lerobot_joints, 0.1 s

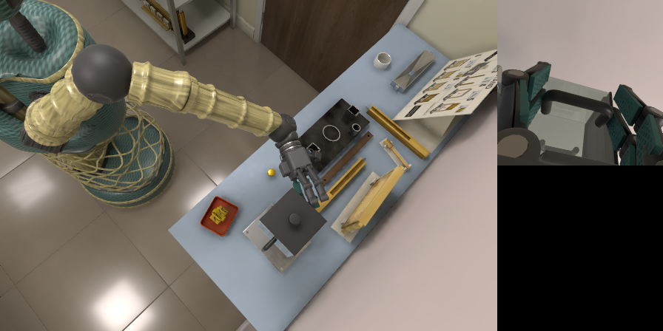R joints 144 3 6 92 -109 -77 -141, 906 -404 272, 43 -91 0, 0 0 100, 77. Torso joints 451. Base. Camera 705 -609 1091, 2 33 -94, 99 9 5
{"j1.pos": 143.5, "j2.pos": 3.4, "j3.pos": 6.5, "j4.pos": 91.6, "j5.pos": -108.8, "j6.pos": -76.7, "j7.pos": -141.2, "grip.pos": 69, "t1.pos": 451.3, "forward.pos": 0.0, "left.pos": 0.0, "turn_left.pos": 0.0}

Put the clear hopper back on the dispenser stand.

{"j1.pos": 143.5, "j2.pos": 3.4, "j3.pos": 6.6, "j4.pos": 91.6, "j5.pos": -108.7, "j6.pos": -76.7, "j7.pos": -140.7, "grip.pos": 93, "t1.pos": 451.2, "forward.pos": 0.3, "left.pos": 0.0, "turn_left.pos": 0.0}
